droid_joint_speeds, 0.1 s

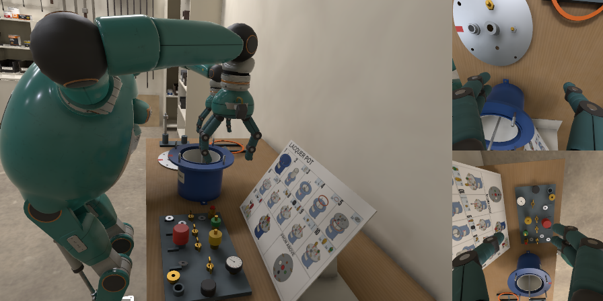R joints 88 113 -55 118 -68 93 32, 364 -410 319, 1 -1 -100, -100 0 -1, 79, tips 0 -48 146, 12 48 147, -12 47 147. L joints 100 69 -77 112 -84 80 66, 461 180 188, 0 -6 -100, 100 3 0, 121, tips 0 69 146, 12 -68 147, -12 -69 147. Torso joints 434. Base. Camera 198 -978 561, 25 90 -37, 97 -23 9

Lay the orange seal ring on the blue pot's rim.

[0.00, 0.00, 0.00, -0.01, 0.00, 0.00, 0.00, 0.37, 0.000, 0.000, 0.000, 0.000, 0.000, 0.000, 0.000, 0.000, 0.000, -0.21, 0.10, -0.07, -0.48, -0.10, -0.02, -0.62, 0.00, 0.000, 0.000, 0.000, 0.000, 0.000, 0.000, 0.000, 0.000, 0.000, 0.000, 0.000, 0.000, 0.00]
